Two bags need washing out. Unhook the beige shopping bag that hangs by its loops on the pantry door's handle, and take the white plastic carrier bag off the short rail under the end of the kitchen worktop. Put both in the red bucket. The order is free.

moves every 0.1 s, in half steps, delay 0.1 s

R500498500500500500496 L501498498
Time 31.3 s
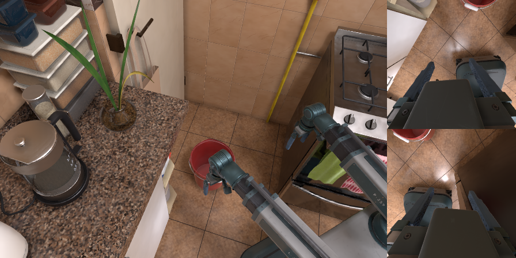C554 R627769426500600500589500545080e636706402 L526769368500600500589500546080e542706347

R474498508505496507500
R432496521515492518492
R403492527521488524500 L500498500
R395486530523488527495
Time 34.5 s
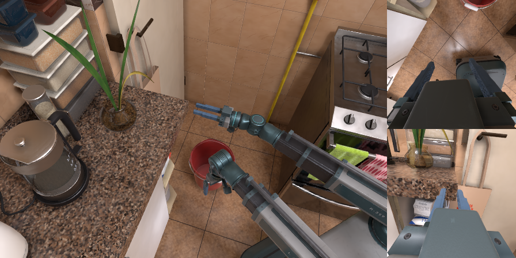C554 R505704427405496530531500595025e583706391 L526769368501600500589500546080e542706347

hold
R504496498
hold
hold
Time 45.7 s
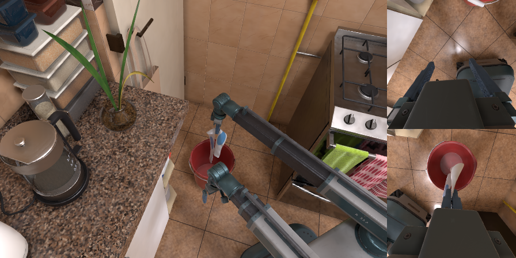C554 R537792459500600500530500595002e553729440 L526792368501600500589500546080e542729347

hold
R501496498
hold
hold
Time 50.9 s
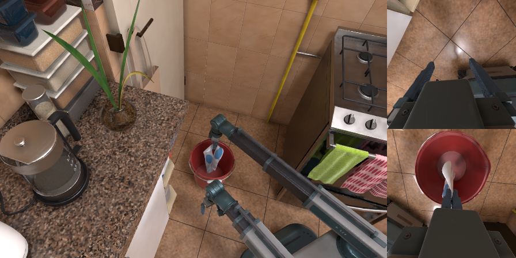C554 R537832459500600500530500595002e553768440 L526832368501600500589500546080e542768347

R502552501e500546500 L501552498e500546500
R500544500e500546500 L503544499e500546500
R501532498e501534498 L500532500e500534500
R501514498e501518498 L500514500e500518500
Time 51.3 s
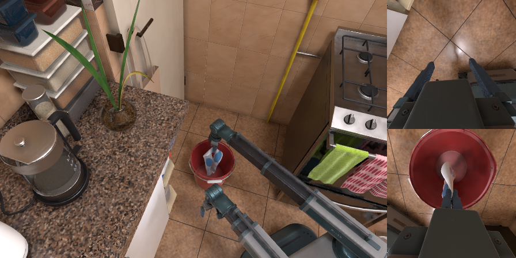C554 R537842459500600500530500595002e553778440 L526842368501600500589500546080e542778347

hold
hold
hold
hold
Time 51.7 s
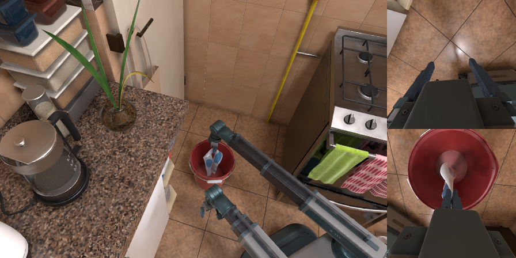C554 R537843459500600500530500595002e553780440 L526843368501600500589500546080e542780347

R500496500500500500538
hold
hold
hold
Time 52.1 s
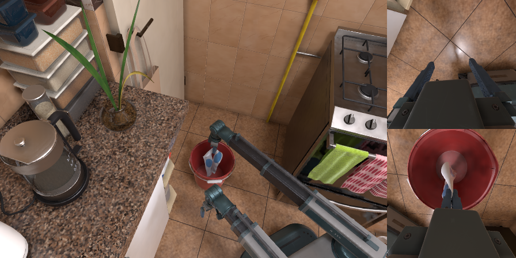C554 R537843459500600500530500595002e553780440 L526843368501600500589500546080e542780347

hold
hold
hold
hold
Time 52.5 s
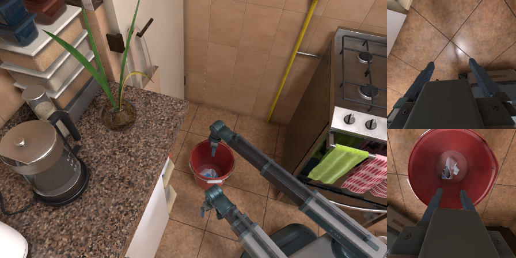C554 R537843459500600500530500595040e553780440 L526843368501600500589500546080e542780347

hold
hold
hold
hold
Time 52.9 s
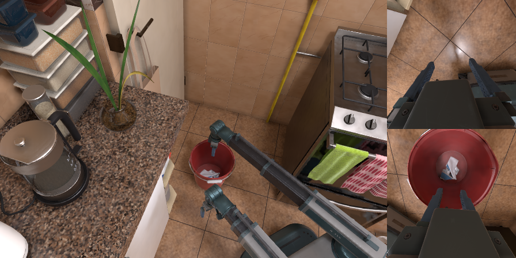C554 R537843459500600500530500595040e553780440 L526843368501600500589500546080e542780347

hold
hold
R500494500 L500494500
R500486500e500490500 L500488500e500490500
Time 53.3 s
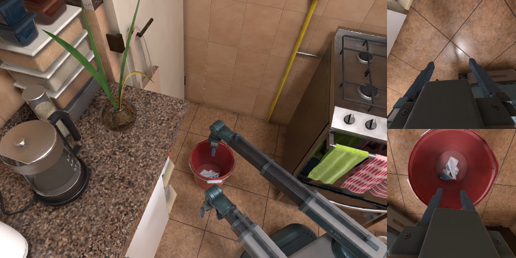C554 R537843459500600500530500595040e553780440 L526843368501600500589500546080e542780347

R500476500e500480500 L500476500e500480500
R502464501e500468500 L501466498e500468500
R502454501e500460500 L501456498e500460500
R500446500e501456498 L501446498e500456500
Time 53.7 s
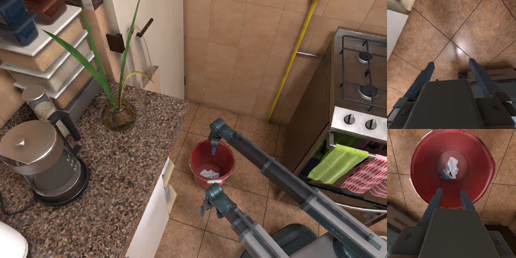C554 R537837460500600500530500595040e553774440 L526837368501600500589500546080e542774347

R500438500e501454498 L500438500e500454500
R501436498e501454498 L502436501e500454500
R501438498e501454498 L502438501e500454500
R501436498e501454498 L500436500e500454500
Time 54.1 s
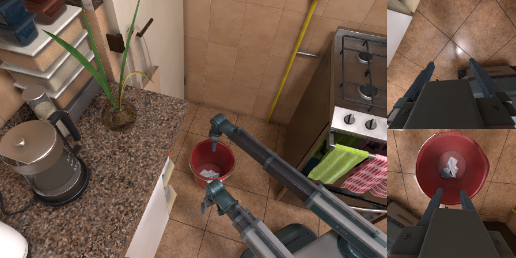C554 R537827459500600500530500595040e553764440 L526827368501600500589500546080e542764347

R500438500e500454500 L500438500e500454500
R500438500e500454500 L501438498e500454500
R500438500e500454500 L501438498e500454500
R501438498e501454498 L501440498e500454500
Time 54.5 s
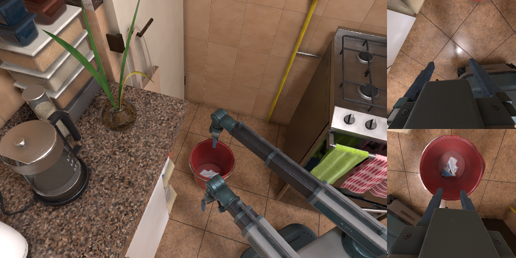C554 R537818460500600500530500595040e553756440 L526818368501600500589500546080e542756347

R503436499e501454498 L500436500e500454500
R502438501e501454498 L500438500e500454500
R500436500e500454500 L500436500e500454500
R500438500e500454500 L503440499e500454500
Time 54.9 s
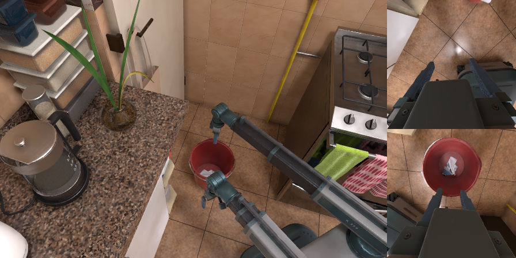C554 R537807460500600500530500595040e553744440 L526807368501600500589500546080e542744347

R501436498e501454498 L503438499e500454500
R501436498e501454498 L500438500e500454500
R501438498e501454498 L500438500e500454500
R500438500e500454500 L501440498e500454500
